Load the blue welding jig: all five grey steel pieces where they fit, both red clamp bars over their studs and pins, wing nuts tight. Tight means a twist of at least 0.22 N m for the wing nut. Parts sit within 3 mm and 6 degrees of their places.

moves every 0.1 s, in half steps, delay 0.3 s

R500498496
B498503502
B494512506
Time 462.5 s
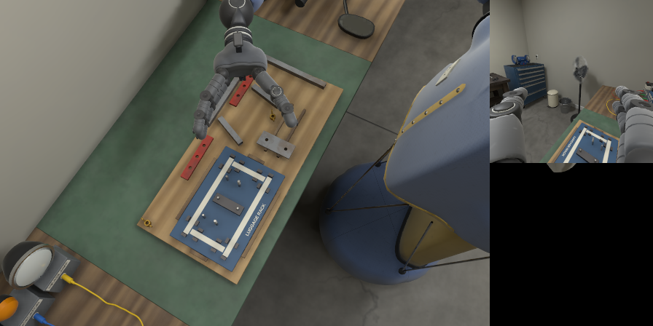C568 R491666341506507400400505494152t500408677i515590678m485590678e556638512

R502500494 B488525511
B482536517
B477545522
B473552525
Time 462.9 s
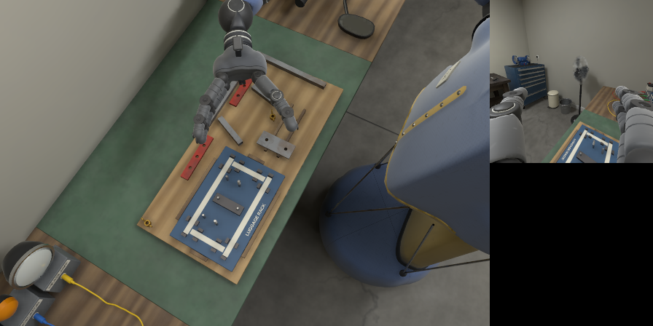C568 R491666336507506400400505493152t500408677i515590678m485590678e554638509

B471556526
B470556527
B471555527
B474550525
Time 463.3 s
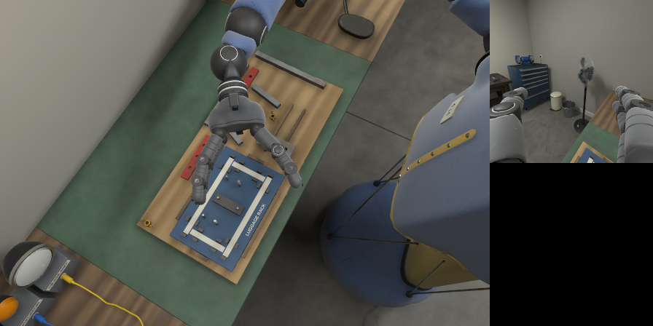C568 R492666303514507401401505487152t500408677i515590678m485590678e544638484

B479542520
R500498502 B484532515
B490520510
hold
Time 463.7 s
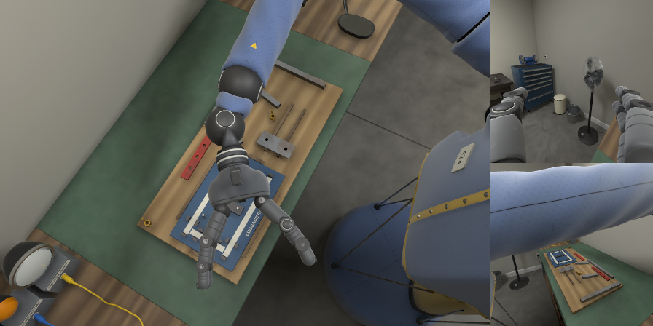C568 R496666268521507402402505479152t500408677i515590678m485590678e535638452

hold
hold
hold
hold
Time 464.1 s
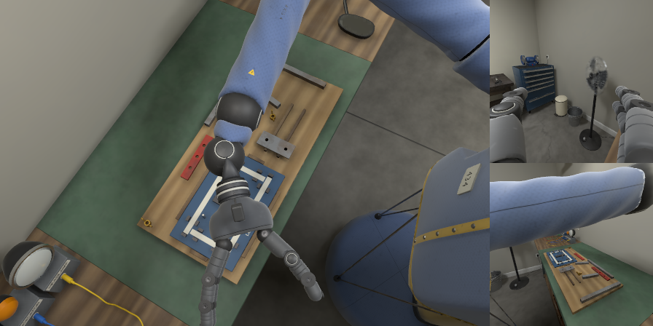C568 R497666257523507403403505477152t500408677i515590678m485590678e531638438

hold
hold
hold
hold
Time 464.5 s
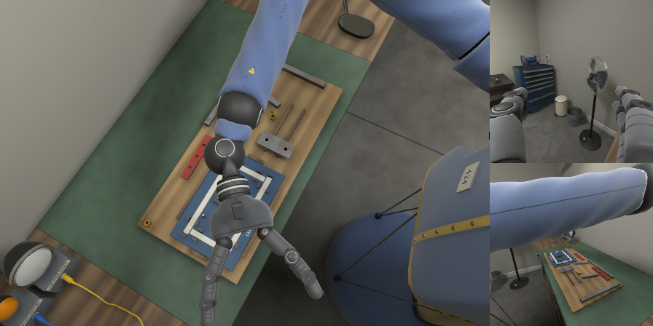C568 R497666257523507403403505477152t500408677i515590678m485590678e531638438

R502502496502500500500
R504506498506502498500
R506514500508502496500e506498506
R506522504512504497500e509496510
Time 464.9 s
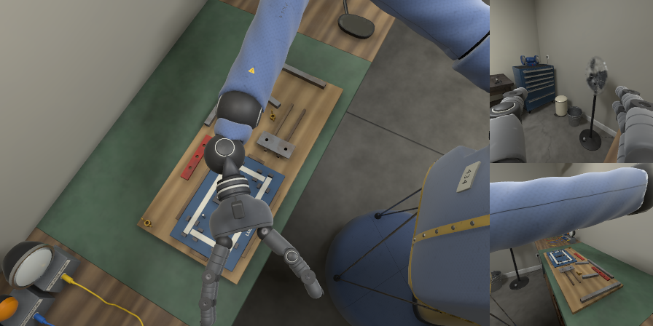C568 R497666258523507403403505477152t500408677i515590678m485590678e531638438

R508532508518506497500e513494515
R509538514522508495500e519486519
R511544521526508495500e521482519
R513552529530510493500e525474519
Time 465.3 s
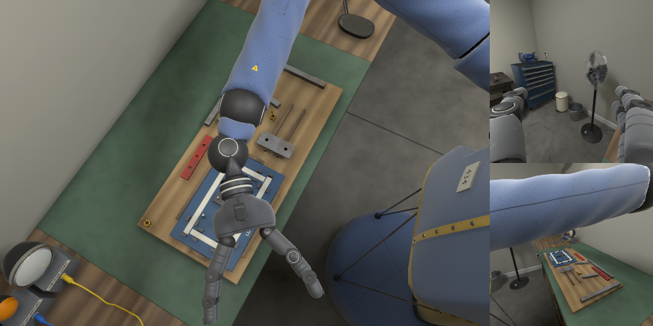C568 R498669259522511403403508479152t500408677i515590678m485590678e532637439

R514558535534512494500e525474517
R516562545538514496500e529472521
R517566555540514496500e531470522
R519568567542516496500e535468524
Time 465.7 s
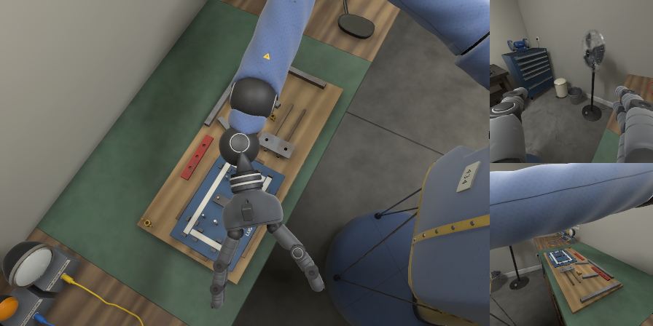C568 R500681264516530406402516489152t500408677i515590678m485590678e536633443

R518568577544516498500e535466520
R518564587546516498500e535464520
R517562599548518500500e535464518
R519556607548518502500e537464520
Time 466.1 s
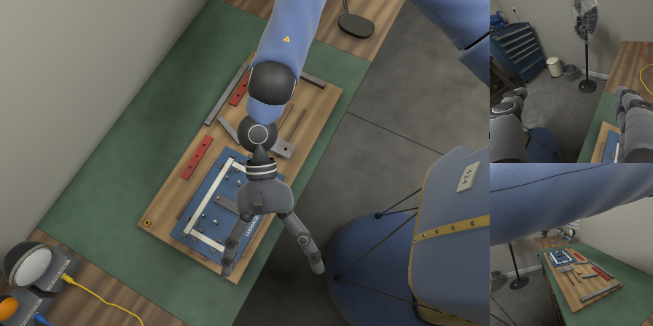C568 R503696278507554416402520505152t500408677i515590678m485590678e543628448

R520550615548518504500e537464518
R520540619548518504500e535466516
R518532621546518504500e533468514
R518524621544518506500e533470512
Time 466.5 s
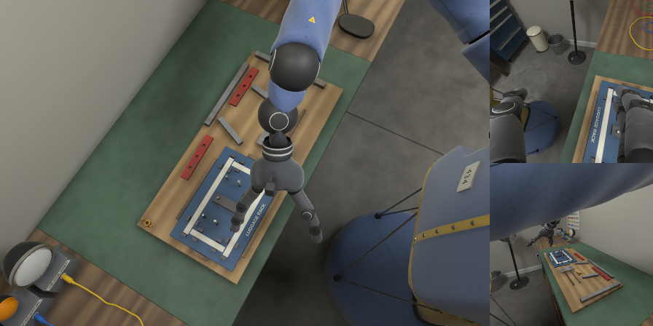C568 R506709300497577437404515524152t500408677i515590678m485590678e550622453

R518514619542516508500e532472508
R516506613540514508500e528474505
R517500605538514506500e522478505
R515496595534512506500e520480505
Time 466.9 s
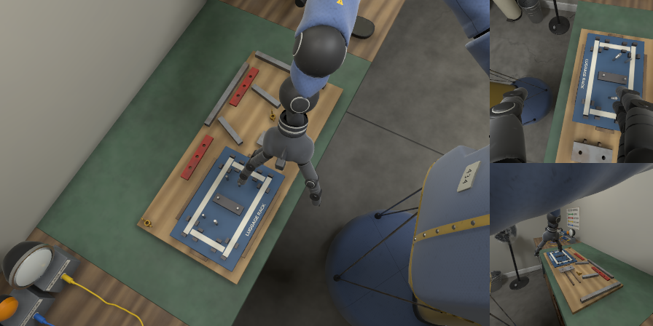C568 R510717327486592463408502539152t500408677i515590678m485590678e559617457

R514492585530510507500e520484505
R511490571526508507500e514486501
R509490555522508505500e508490500
R508490538516506503500
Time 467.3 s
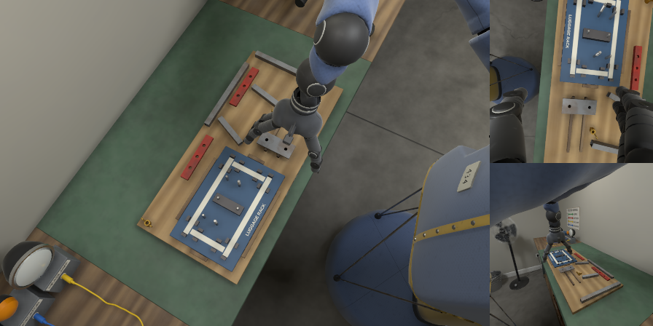C568 R513717348480597484412489546152t500408677i515590678m485590678e565613460

R505492524510504502500
R503494510506502500500
hold
R500498498
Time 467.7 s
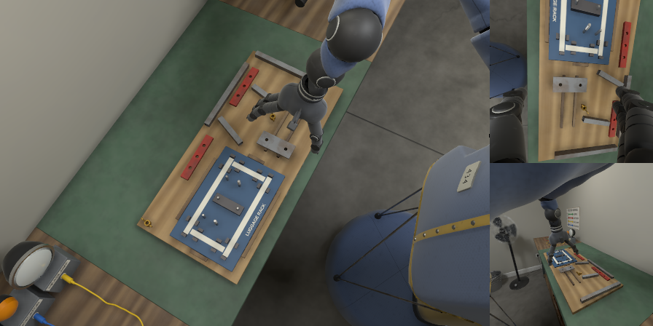C568 R515715362475597500415478549152t500408677i515590678m485590678e568611461

hold
hold
hold
R502498496
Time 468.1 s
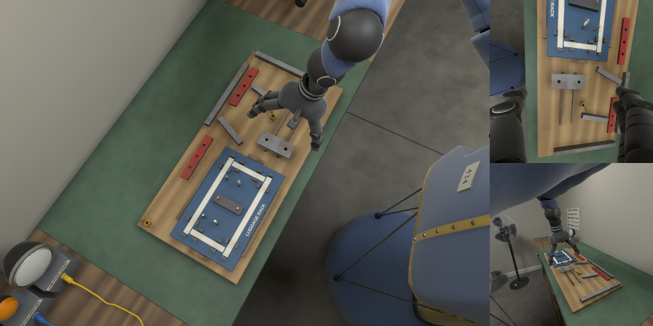C568 R515715363475597502416477549152t500408677i515590678m485590678e569610460

R502496494
R502496492
R502496494
hold
hold
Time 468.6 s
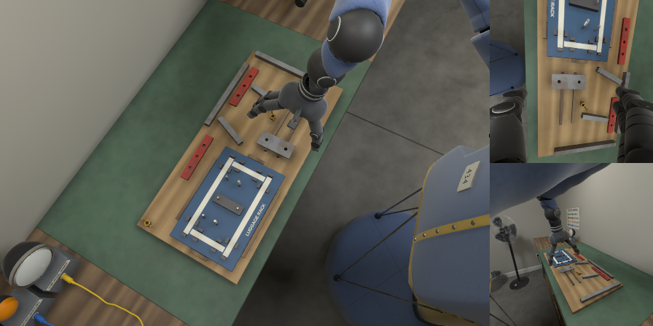C568 R515715363475597502416477549152t500408677i515590678m485590678e568609460

R500500498t500505500i500495500m500495500e504500502
R500502496t500512500i500488500m500488500e506490498
R498504496500500498500t500511500i500489500m500489500e506486496
R498504496t500510499i500490499m500490499e508486496
R500504498500500496500t500507499i500490499m500489499e508486496
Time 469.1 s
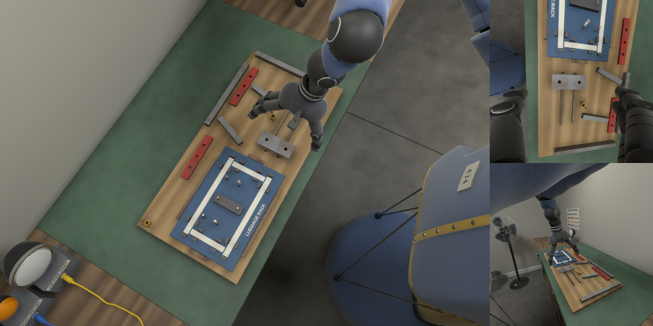C568 R515715363475597502416477549152t500412677i515587679m485587679e568609460

R500502498t500506500i500491500m500491500e508486496
R500504498500500498500t500506500i500495500m500495500e508486496
R498504498500500498500t500498501m500498501e506486496
R500504498t500506502i500491501m500491501e504496500
